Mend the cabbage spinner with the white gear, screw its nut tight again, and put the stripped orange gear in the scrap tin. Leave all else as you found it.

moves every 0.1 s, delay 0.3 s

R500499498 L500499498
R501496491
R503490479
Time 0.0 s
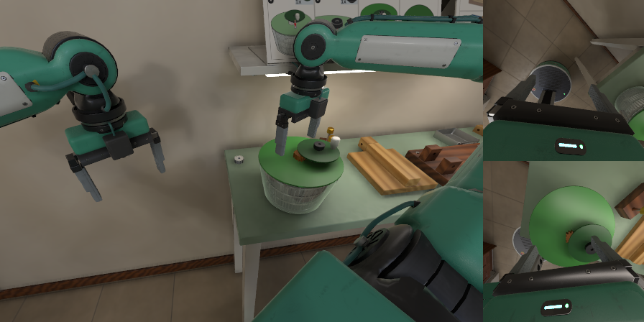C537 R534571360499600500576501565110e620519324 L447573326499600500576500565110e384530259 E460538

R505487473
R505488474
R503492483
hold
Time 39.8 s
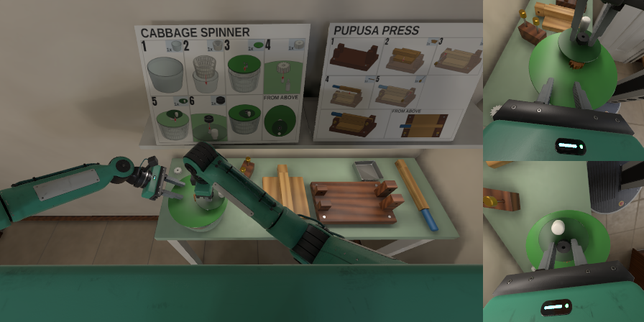C554 R474672335500600500486500401032e547641283 L448675342575566502503500400040e356596275 E500554

hold
hold
R501500500
R501500500500500500468
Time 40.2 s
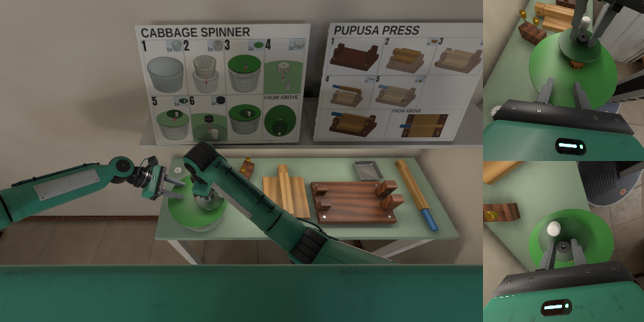C554 R474672336500600500477500403032e545642281 L448675342575566502503500400040e356596275 E500554

hold
R501499500
hold
R500499500501490500500
R500499500501473500500
R500499500500459499500e516490522
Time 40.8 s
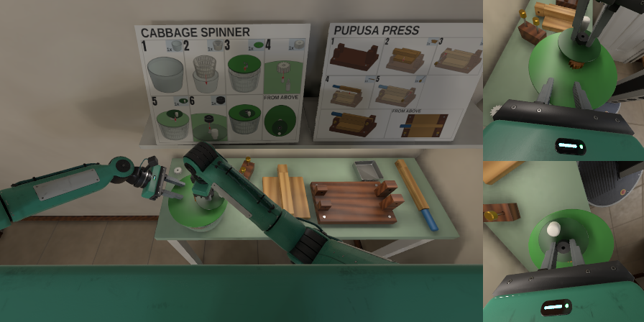C554 R474672336500600500477500403026e545642281 L448675342575566502503500400040e356596275 E500554

R500499500500449499500
R500500499501445499500
R500500499501444499500e518484527
R501500499501443499500
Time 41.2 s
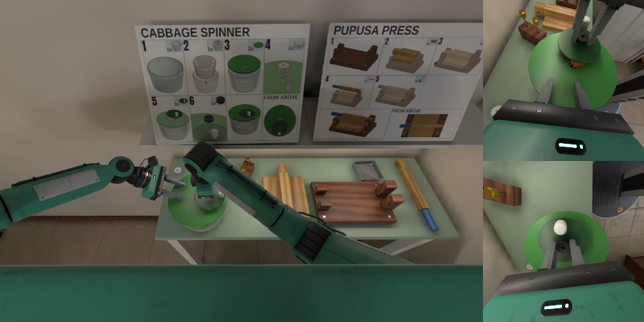C554 R474672336500600500513500401026e549640287 L448675342575566502503500400040e356596275 E500554

R501500500501444499500
R500500500501444499500
R500500499501444499500e511479524
R500501499501444499500
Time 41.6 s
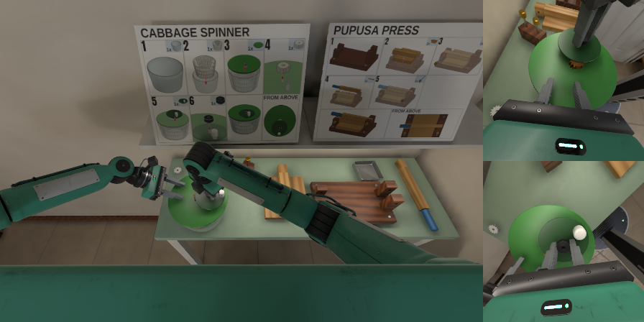C554 R474672336500600500584500445025e557633298 L448675342575566502503500400040e356596275 E500554

R501501499500444499500
R501501499500444498500
R501501499501444498500
R501501499501443499500
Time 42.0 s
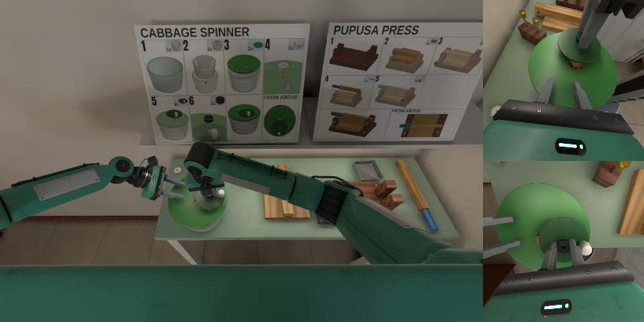C554 R474672336500600501596500528025e562624308 L447675342575566502503500400040e356596275 E500554

R501501499501443498500
R501501499501444498500
R501502499501444498500e499478515
R501502499501452499500
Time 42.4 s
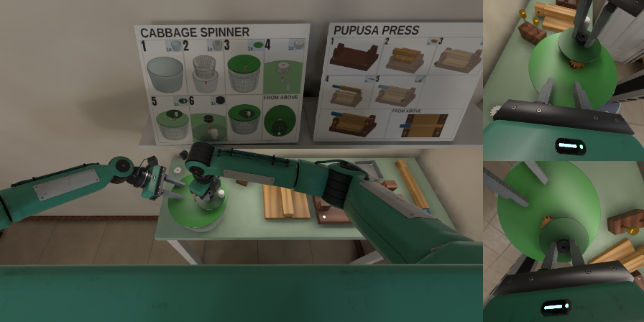C554 R474671336499600500542500591025e565616315 L447675342575566502503500400040e356596275 E500554

R501502499501467499500
R501502499501481499510
R501502499501492499507
hold
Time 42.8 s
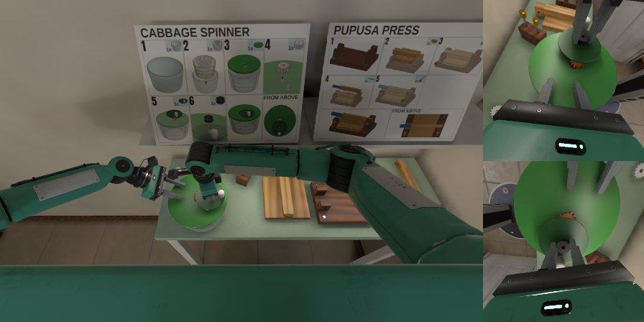C554 R474671336499600499463500593025e565607321 L447675342575566502503500400040e356596275 E500554

hold
R500499499501514501500
R500499499500537501500
R501499500500552501500
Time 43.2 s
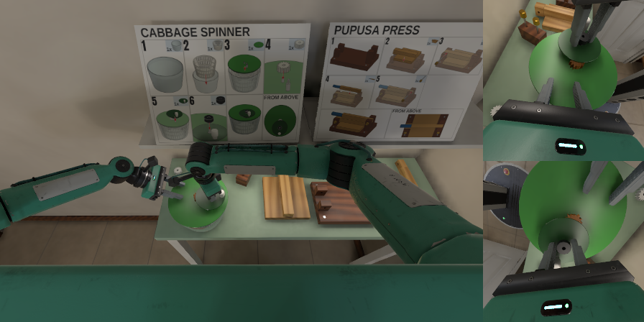C554 R474672336501600500447500585032e565605322 L448675342575566502503500400040e356596275 E500554

R501499500500556501500e498517488
R501499499500557501500
R500499499500557501500
R500499499500557501500
